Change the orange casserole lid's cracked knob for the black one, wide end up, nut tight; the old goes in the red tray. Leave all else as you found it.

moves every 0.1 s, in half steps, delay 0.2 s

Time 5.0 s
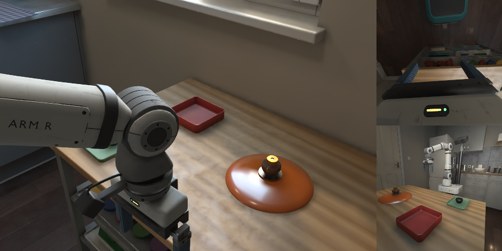C533 R488616343500600499426500567110e413530297

hold
B502500500
B509500500
B518500499
B528500498
B536500498
B543500497
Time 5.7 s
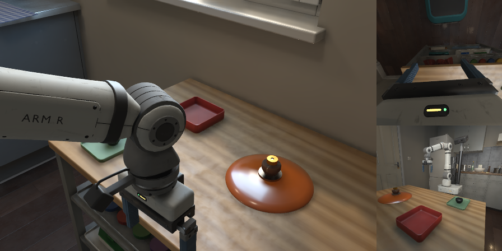C533 R492616347500600499426500567110e417530302

B549500496
B554499495
B557499494
B558499494
B557499495
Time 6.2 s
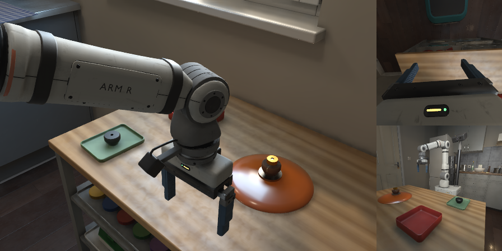C533 R509616365500600499426500567110e434530320

B554499496
B550499497
B544499497
B536498499
B527498500
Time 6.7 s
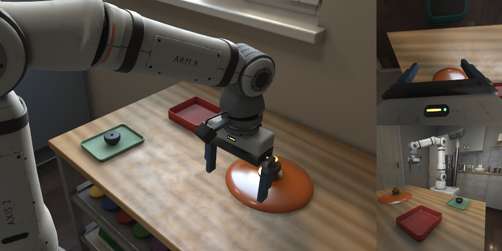C533 R527616383499600499427500568110e451530339

B518498503
hold
hold
hold
hold
